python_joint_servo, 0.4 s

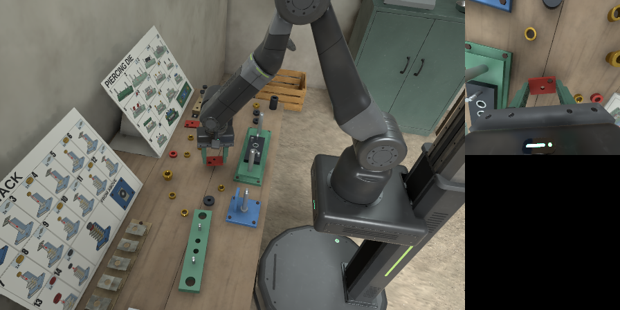R joints -1 45 100 0 35 76, 495 -55 37, 0 0 -100, 97 26 0, 54. Torso joints 465. Base. Camera 381 665 775, 6 -71 -70, -99 -14 6
arm.servo_j([-0.025, 0.783, 1.752, -0.002, 0.604, 1.333])
arm.gripper.move(0.054)
torso.move(0.465)
base.move(0.000, 0.000, 0.000)

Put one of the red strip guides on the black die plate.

arm.servo_j([0.020, 0.713, 1.789, 0.001, 0.637, 0.768])
arm.gripper.move(0.043)
